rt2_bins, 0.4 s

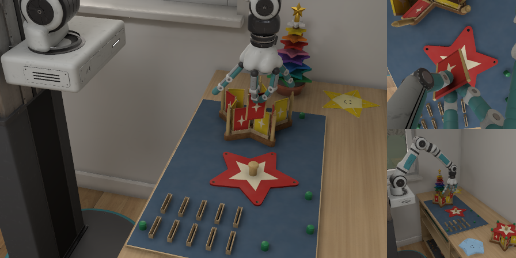R 587 59 973, 0 3 -100, 43 -90 -3, 3, tips 0 -10 147, 102 -33 138, 6 7 147, -6 7 147, -106 -34 136. Base. Camera 691 -1012 1561, -21 81 -54, 97 25 0

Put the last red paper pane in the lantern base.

0 132 148 130 129 126 187 255 128 128 128 128 128 128 128 128 128 128 128 128 128 128 128 128 128 128
